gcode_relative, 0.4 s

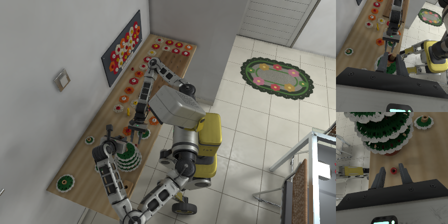R 336 -37 58, 12 70 -70, 99 -17 0, 37. L 359 85 318, -15 -69 -71, -98 21 0, 22. Base. Camera 127 577 1288, 2 -57 -82, -100 -7 3

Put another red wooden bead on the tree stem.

T2 G91 G1 X0.6 Y0.6 Z-79.7 A0.0 B0.0 C0.0 S19.1
